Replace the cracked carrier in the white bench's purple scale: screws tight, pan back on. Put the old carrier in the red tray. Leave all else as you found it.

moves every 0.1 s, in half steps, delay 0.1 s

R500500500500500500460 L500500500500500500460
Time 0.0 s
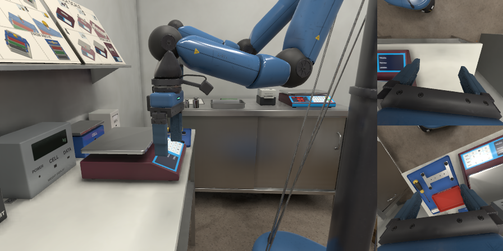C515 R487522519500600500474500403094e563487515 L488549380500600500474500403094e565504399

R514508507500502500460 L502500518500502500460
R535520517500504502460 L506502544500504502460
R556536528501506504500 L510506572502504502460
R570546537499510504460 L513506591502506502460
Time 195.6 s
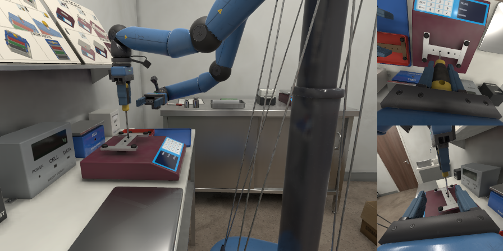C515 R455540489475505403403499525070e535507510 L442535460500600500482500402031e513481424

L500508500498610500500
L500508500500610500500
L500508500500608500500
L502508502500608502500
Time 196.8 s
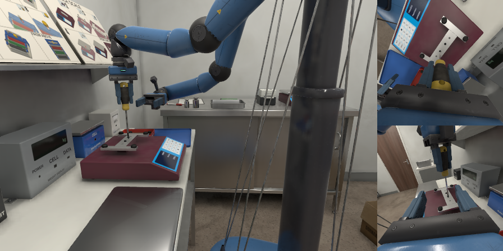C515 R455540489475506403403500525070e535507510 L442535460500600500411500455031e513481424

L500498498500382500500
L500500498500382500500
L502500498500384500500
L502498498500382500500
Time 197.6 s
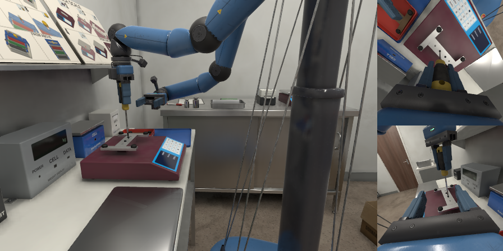C515 R455540489475506403403500525070e535507510 L442535459500600500564500423031e513481423

L502500500500390502500
L500506500500432502500
L500512500500486500500
L500510498500546500500
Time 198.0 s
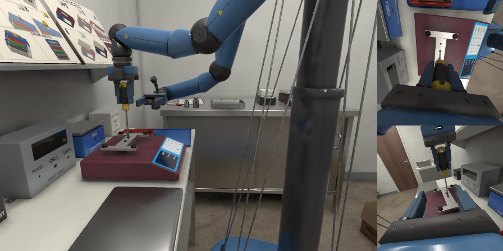C515 R455540489475506403403500525070e535507510 L442535459500600500599500486032e513482423

L500508498498594500500
L500508498498616500500
L498508498498620500500
L498508498498620498500
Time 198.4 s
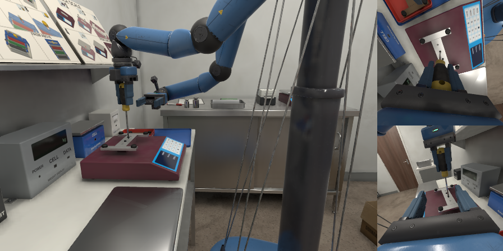C515 R455540489475505403403499525070e535507510 L442535460499600500576501435031e513482423

L498508500498620500500
L500508500500620500500
L500508500500620500500
L500508500498620500500
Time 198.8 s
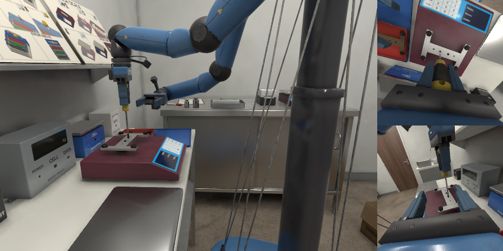C515 R455540489475506403403499525070e535507510 L442535460500600501486501401031e513481424

L500508500498620500500
L500508500500620500500
L502508500500620500500
L502508500500620502500
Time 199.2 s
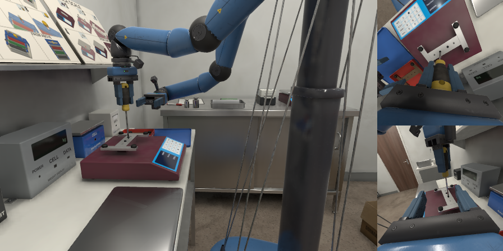C515 R455540489475505403403499525070e535507510 L442536460500600500420500440031e512481424

L502508500500612502500
L502508500498570500500
L500508500498526500500
L500508500
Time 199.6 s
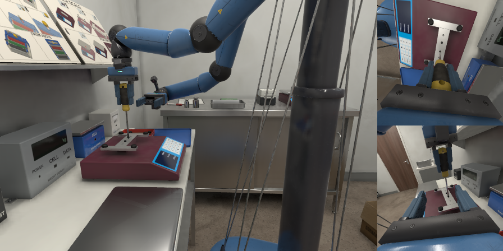C515 R455540489475506403403499525070e535507510 L442536460500600500400500510031e513481424

L500508500500502500500
L500506500
L500500498
L500492498500494500500
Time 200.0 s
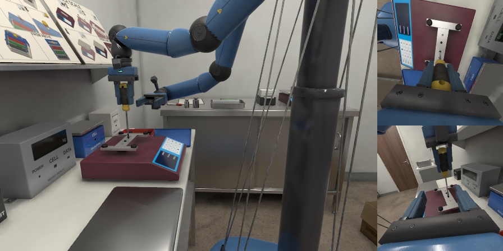C515 R455540489475506403403499525070e535507510 L442536460500600500401500512031e513481424

L500492498500452500500
L500494500500406500500
L502498500500386500500
L500498498500382500500
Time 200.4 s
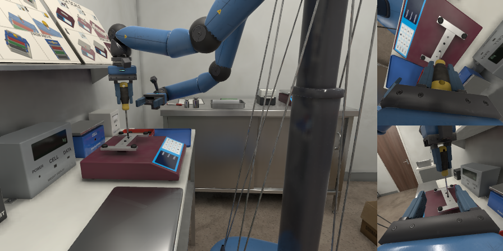C515 R455540489475506403403500525070e535507510 L442535460500600500406500465031e513481424

L500498498500384500500
L500498498500384500500
L500500498500382500500
L500500498500382500500
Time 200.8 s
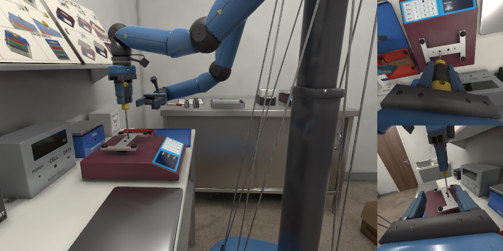C515 R455540489475506403403500525070e535507510 L442535460500600500479500402031e513481424

L502498500500382500500
L502498500500382500500
L504500499500382500500
L502500498500382500500
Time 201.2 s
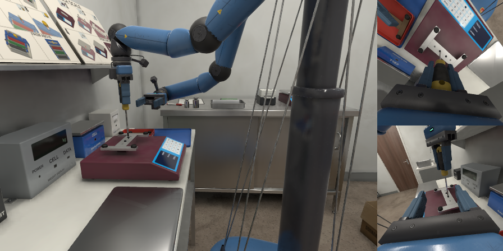C515 R455540489475506403403500525070e535507510 L442535460500600500555500416031e513481424

L502498500500382500500
L502498500500390502500
L502506500500432502500
L500512500500484500500
